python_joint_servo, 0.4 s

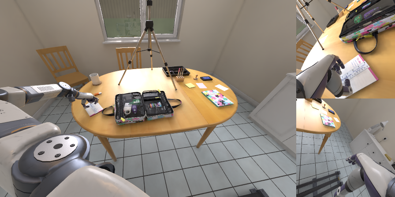R joints 25 89 -13 120 76 -69 32, 477 -408 946, 0 0 -100, 100 0 0, 96, tips 15 -12 123, 21 106 124, 4 106 125, -13 107 122, -28 104 102. L joints 64 105 -96 71 149 -45 -75, 318 722 774, 0 0 -100, -98 18 0, 21, tips 17 -21 106, 17 -72 107, 6 -43 74, -10 -40 66, -22 -40 59. Torso joints 579. Base. Head 36 39. Camera 120 50 1302, 63 45 -63, 58 -81 0
right.servo_j([0.431, 1.554, -0.220, 2.089, 1.330, -1.205, 0.561])
right.gripper.move(0.096)
right.move_thumb(0.015, -0.012, 0.123)
right.move_index(0.021, 0.106, 0.124)
right.move_middle(0.004, 0.106, 0.125)
right.move_ring(-0.013, 0.107, 0.122)
right.move_little(-0.028, 0.104, 0.102)
left.servo_j([1.115, 1.836, -1.681, 1.236, 2.605, -0.780, -1.302])
left.gripper.move(0.021)
left.move_thumb(0.017, -0.021, 0.106)
left.move_index(0.017, -0.072, 0.107)
left.move_middle(0.006, -0.043, 0.074)
left.move_ring(-0.010, -0.040, 0.066)
left.move_little(-0.022, -0.040, 0.059)
torso.move(0.579)
base.move(0.000, 0.000, 0.000)
head.move(0.621, 0.687)

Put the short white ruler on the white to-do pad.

right.servo_j([0.430, 1.555, -0.220, 2.089, 1.331, -1.203, 0.562])
left.servo_j([1.061, 1.972, -1.517, 1.414, 2.477, -0.810, -1.140])
left.move_index(0.017, -0.072, 0.108)
left.move_ring(-0.010, -0.040, 0.065)
left.move_little(-0.021, -0.039, 0.060)
head.move(0.619, 0.687)
